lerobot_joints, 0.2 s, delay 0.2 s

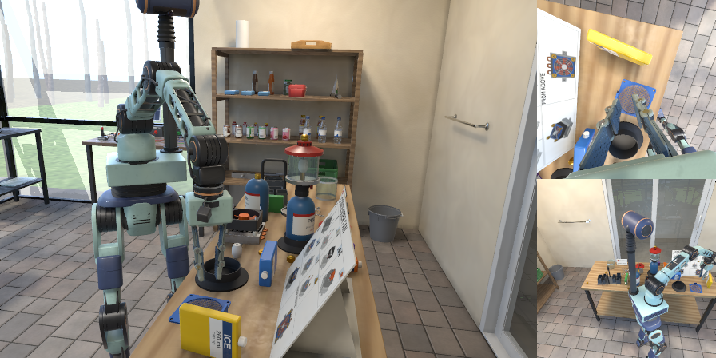R joints -11 61 -2 58 2 61 14, 674 115 140, 0 -1 -100, -8 -100 1, 26. Torso joints 444. Base. Camera 1446 -57 573, -89 36 -26, 37 93 3
{"j1.pos": -11.3, "j2.pos": 61.3, "j3.pos": -2.2, "j4.pos": 58.1, "j5.pos": 1.9, "j6.pos": 60.6, "j7.pos": 13.6, "grip.pos": 19, "t1.pos": 443.8, "forward.pos": 0.0, "left.pos": 0.0, "turn_left.pos": 0.0}

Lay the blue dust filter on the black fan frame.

{"j1.pos": -16.9, "j2.pos": 65.9, "j3.pos": -7.6, "j4.pos": 56.8, "j5.pos": 7.7, "j6.pos": 57.8, "j7.pos": 41.4, "grip.pos": 19, "t1.pos": 443.8, "forward.pos": -0.1, "left.pos": 0.0, "turn_left.pos": 0.0}
